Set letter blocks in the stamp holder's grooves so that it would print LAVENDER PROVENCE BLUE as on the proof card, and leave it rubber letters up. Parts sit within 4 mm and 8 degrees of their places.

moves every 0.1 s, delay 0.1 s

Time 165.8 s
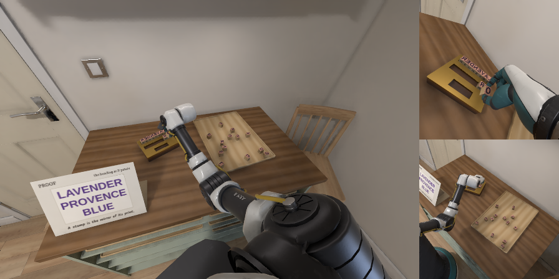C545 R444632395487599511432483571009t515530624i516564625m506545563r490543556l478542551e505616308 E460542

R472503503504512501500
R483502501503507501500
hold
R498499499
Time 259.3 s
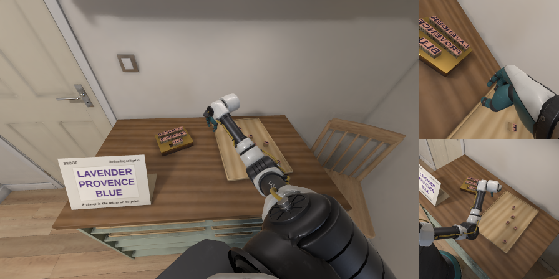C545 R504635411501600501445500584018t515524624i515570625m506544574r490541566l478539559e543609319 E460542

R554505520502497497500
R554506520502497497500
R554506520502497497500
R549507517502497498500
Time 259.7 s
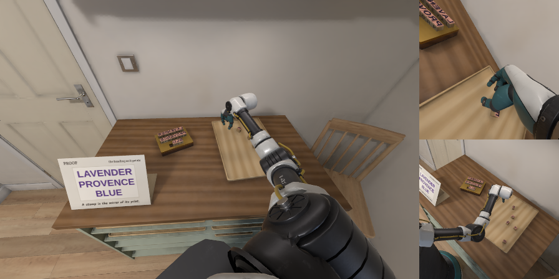C545 R525638420504600503442500581018t515524624i515570625m506543574r490541566l478539559e554601321 E460542

R542506515502497498500
R534504511
R522502507501499499500
R513500503501499499500
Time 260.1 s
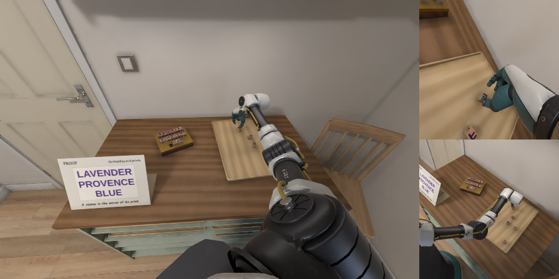C545 R541640425506600505439500580018t515524624i515570625m506543574r490541566l478539559e555595325 E460542

R506499500
hold
hold
hold
hold
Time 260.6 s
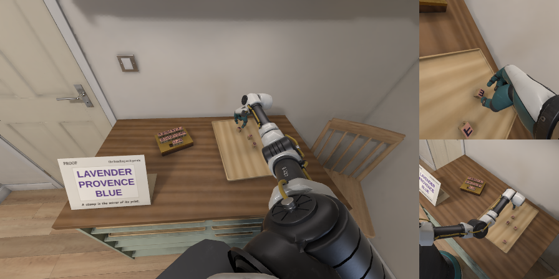C545 R543641426507600505439500579018t515524624i515570625m506543574r490541566l478539559e554593326 E460542

hold
R499497497
R498497496
hold
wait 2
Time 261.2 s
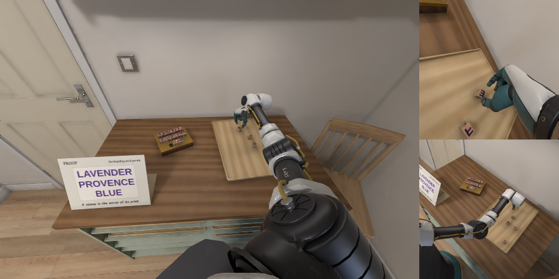C545 R543641426507600505439500579018t515524624i515570625m506543574r490541566l478539559e555594325 E460542

R500506498
R501515498
R501518498500499500500
R500513498t500505500i500495500
R500506498i500491500
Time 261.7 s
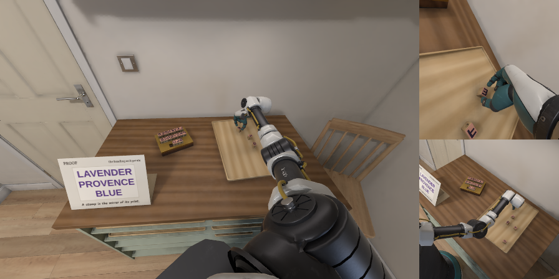C545 R543646426507600505438500579018t515524624i515570625m506543574r490541566l478539559e553594326 E460542

R500503498i500496500
Rt500504500i500498500
Rt500505499i500495499
Rt501511497i502488497m500500497r500500497l501501498
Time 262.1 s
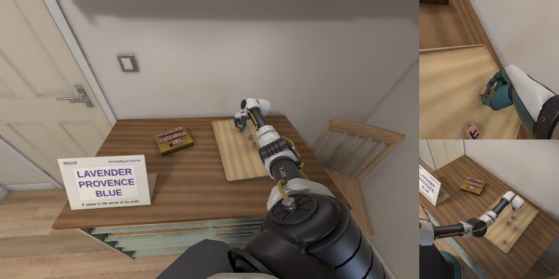C545 R543648426507600505438500578011t515528624i515565625m506543574r490541566l478539559e552594326 E460542

Rt501516495i502483494
Rm500500497r500500497l501501497
Rt501517495i502483494m500500497r500500497
Rt502517495i503484495m500500497l500500498
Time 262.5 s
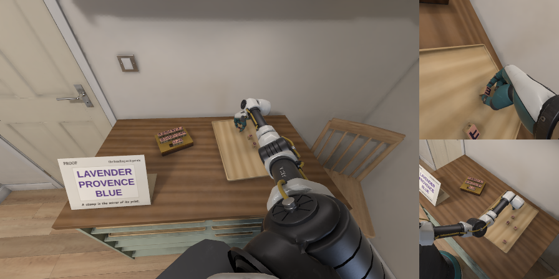C545 R543648426507600505438500579009t515529624i515562625m506543571r490541562l479540557e552594326 E460542

R500493497m500500497r500500497l500500498
R500485497
R499475497m500500497r500501497l500501498
R496466496
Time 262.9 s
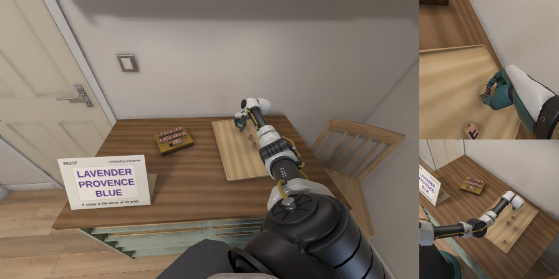C545 R543647426507600505438500578009t515529624i516563625m506543567r490541560l479540554e553594326 E460542

R489465493501501500500m500500497r500501498l500501498
R479470489501501501500
R467480484502502502500
R456487480502502502500m500501499r500501499l500501499
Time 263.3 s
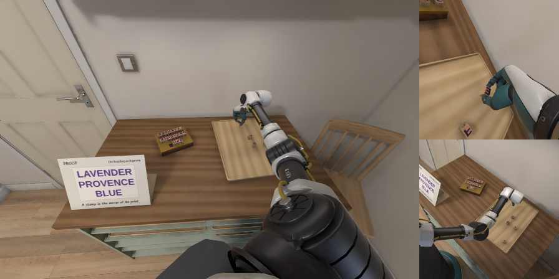C545 R539635425507600506439499579009t515529624i516563625m506543564r490542557l478541552e558594324 E460542

R448492477502503502500
R443493475502503503500
R440495474503503503500
R441496474503503503500
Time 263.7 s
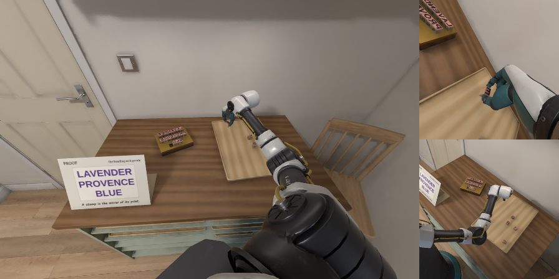C545 R521632417504600509442495581009t515529624i516563625m506544563r490542556l478542551e558601319 E460542

R440496474503503502500
R440497474503503502500
R440498475503503502500
R441499475503503502500
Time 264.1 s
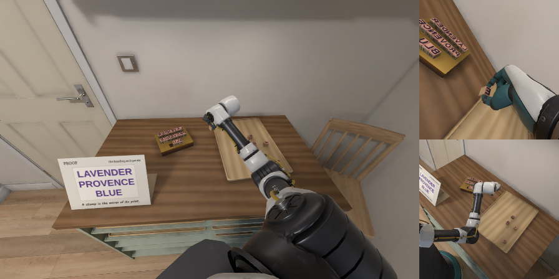C545 R498631408502599513445490583009t515529624i516562625m506544563r490543556l478542551e545612315 E460542

R440500474503503502500
R440501474503503502500
R441502474503503502500
R442503475503503502500
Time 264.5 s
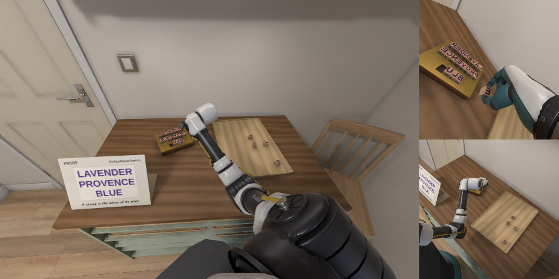C545 R476631399500599517449485585009t515530624i516562625m506544563r490543556l478542551e523621307 E460542

R447503477503502502500
R453503479503502502500
R464501484
R475502488501501501500t503517495m500501499r500501499
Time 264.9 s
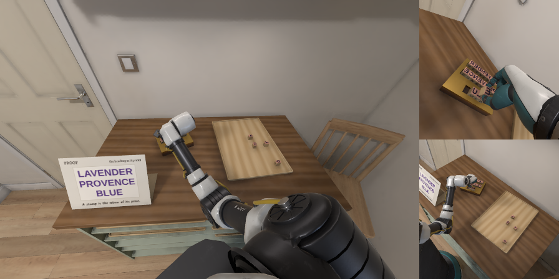C545 R455633391497598521453481586009t515530624i516562625m506544563r490543556l478542551e504623297 E460542

R486500493501501500500
hold
R498498498
hold
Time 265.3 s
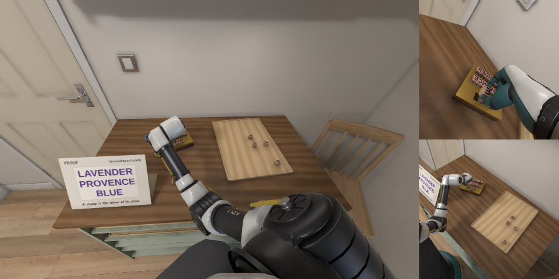C545 R448634388497598522454480586009t516530624i516562625m506545562r490543556l478542551e498623293 E460542

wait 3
R500498499
hold
hold
R503507500502500500500
R505514501503499500500
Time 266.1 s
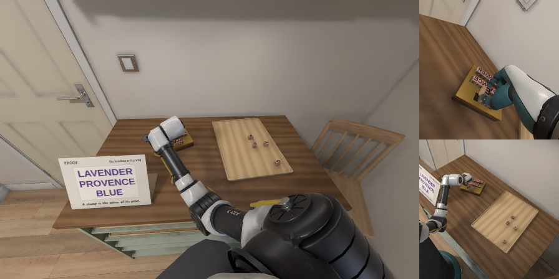C545 R448634388497598522454479586009t517530624i516562625m506545562r490543556l478542551e498623293 E460542

R505519501503499500500
R503514501
R501510499
R500505498
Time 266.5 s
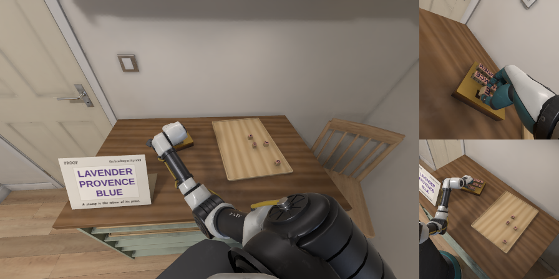C545 R450641389497597525453477585009t517530624i516562625m506545562r490543556l478542551e501625291 E460542

R500502497499500499500
R501502497498500499500
R500501499494500497500
R499502502490501495500
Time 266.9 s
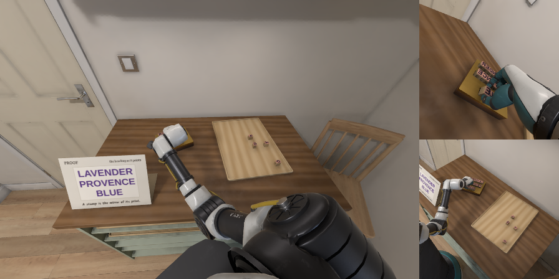C545 R450642388498597524453478586010t517529624i516563625m506545562r490543556l478542551e501625291 E460542

R498502503488501493500
R498503503490500494500
R499501502494500496500t500517495
R500499500
